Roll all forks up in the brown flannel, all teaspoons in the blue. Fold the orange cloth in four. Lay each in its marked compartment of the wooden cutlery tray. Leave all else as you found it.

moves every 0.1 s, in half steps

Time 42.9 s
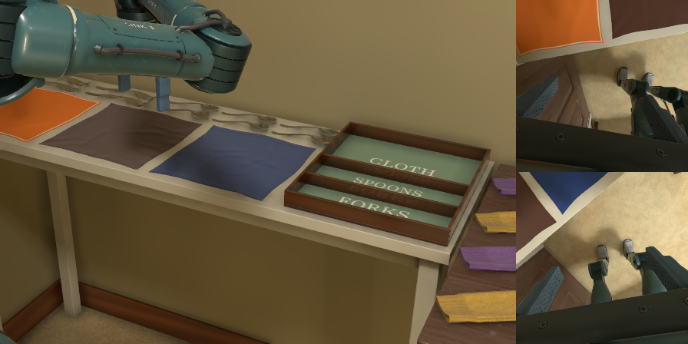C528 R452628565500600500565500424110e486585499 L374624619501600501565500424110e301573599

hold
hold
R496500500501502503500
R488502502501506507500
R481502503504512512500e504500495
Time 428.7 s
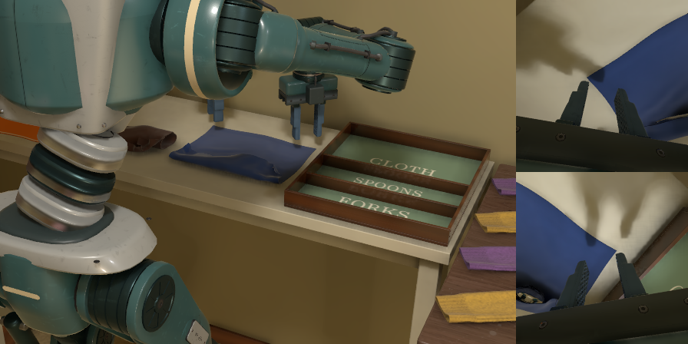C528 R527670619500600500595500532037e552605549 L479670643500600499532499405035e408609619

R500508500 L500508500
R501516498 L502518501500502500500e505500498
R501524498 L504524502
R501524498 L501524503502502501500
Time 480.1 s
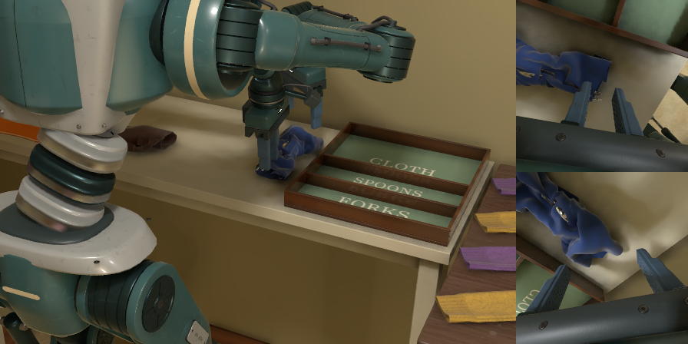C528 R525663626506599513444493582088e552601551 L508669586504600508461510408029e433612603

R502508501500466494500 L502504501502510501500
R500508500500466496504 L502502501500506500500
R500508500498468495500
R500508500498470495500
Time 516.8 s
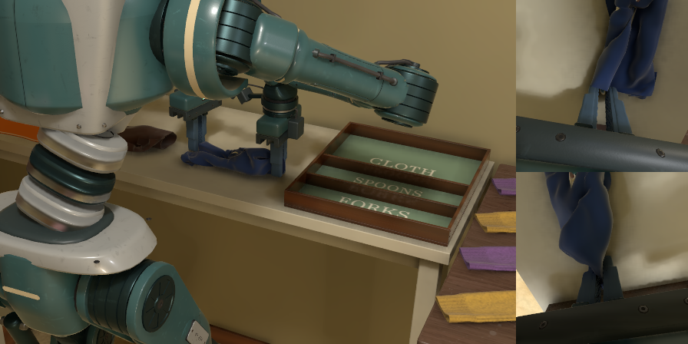C528 R512677590500600500544500590005e558612531 L471676617500600500440500420007e397607623

L500500500500500500497
hold
L500500500500500500497
hold
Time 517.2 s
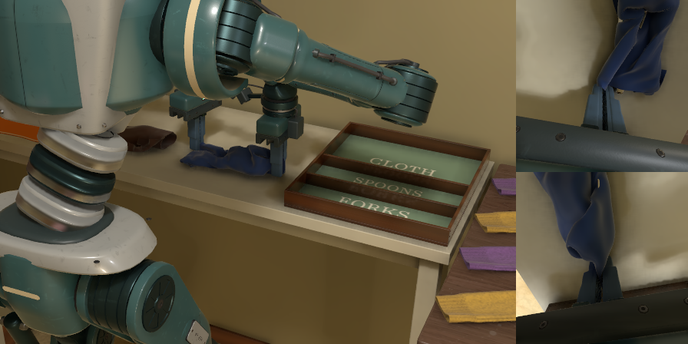C528 R512677590500600500544500590004e558612531 L471676617500600500440500420002e397607623

hold
hold
hold
hold
hold
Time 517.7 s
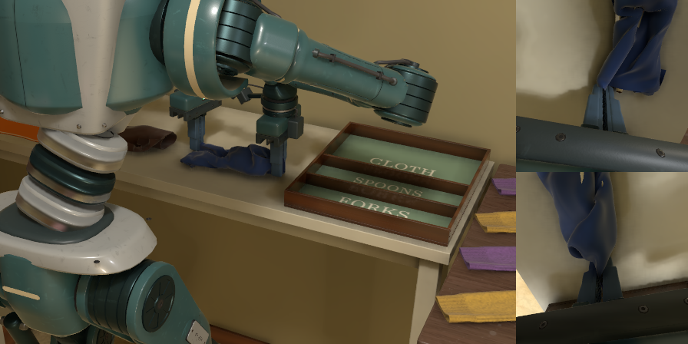C528 R512677590500600500544500590004e558612531 L471676617500600499441499419002e397607623

hold
hold
R501500498 L500498500
L499496502
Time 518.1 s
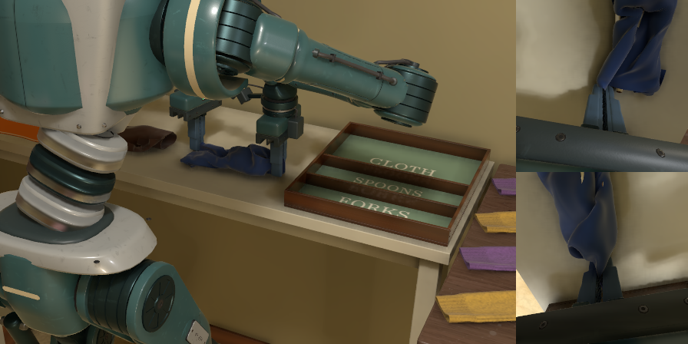C528 R512677590500600500544500590004e558612531 L471676617500600499441499420002e397607623

R503500499 L497494503
R503500499 L496494505
R503498497 L496494505
R504498495 L494496504
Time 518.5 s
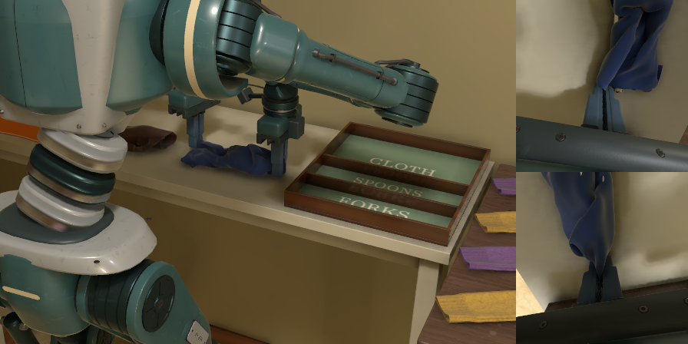C528 R512677590500600500544500590004e558612530 L470675618500600500441500420002e396606623

R506500496 L493498506
R505500498500502500500 L493500506
R505498498 L493500508
R504498495 L491500507
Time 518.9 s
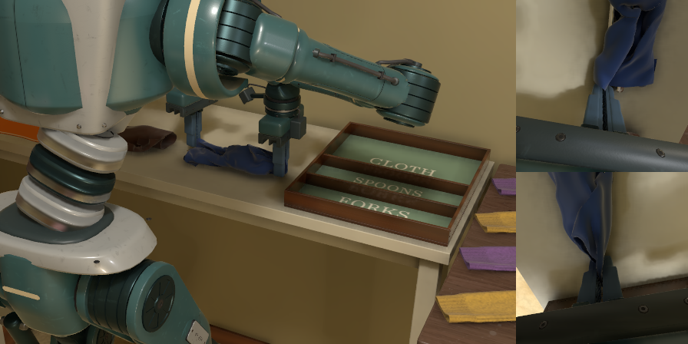C528 R513676589500600500544500590004e558611529 L469675619500600499440500420002e395606623

R507500494500500500500 L490500509
R506500496 L491500507
R505498498 L493498506
L493500506
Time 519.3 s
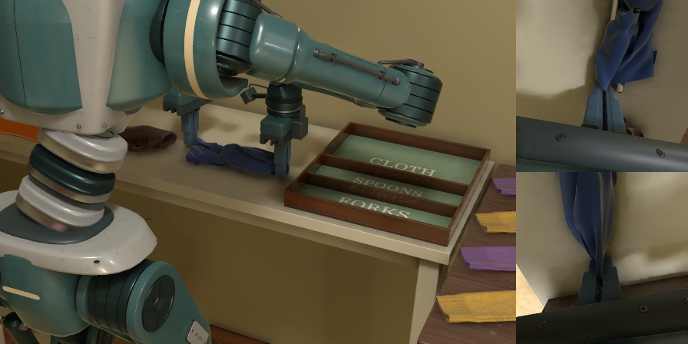C528 R513676588499600501544500590004e559611528 L467675620500600499441500420002e393606624

R505500498 L494500504
L494500504
hold
hold
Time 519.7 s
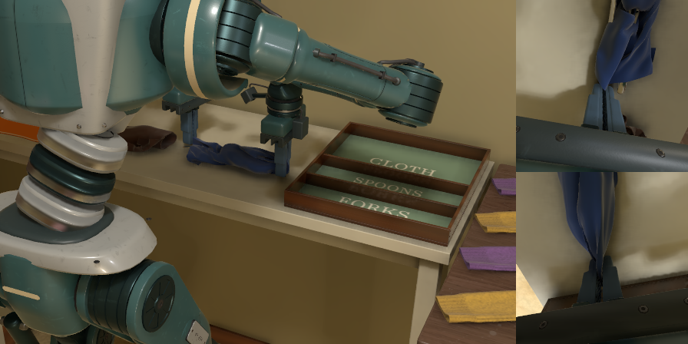C528 R514676588499600501544500590004e559611528 L467674621501600499440500420002e392606624

hold
hold
hold
R506500496
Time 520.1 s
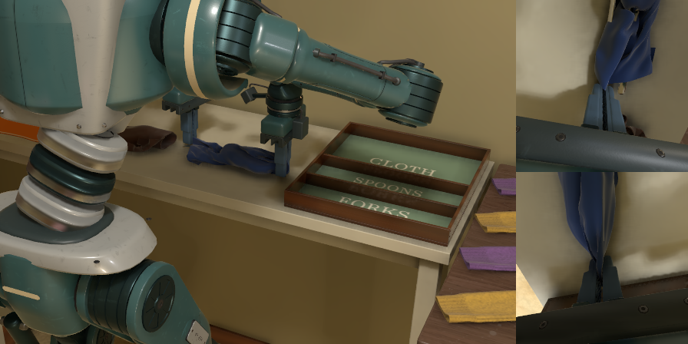C528 R514676588499600501544500590004e559611528 L467674621501600499440500420002e392606624

L494502504
R506500496
R509500495 L491502505
L491500507
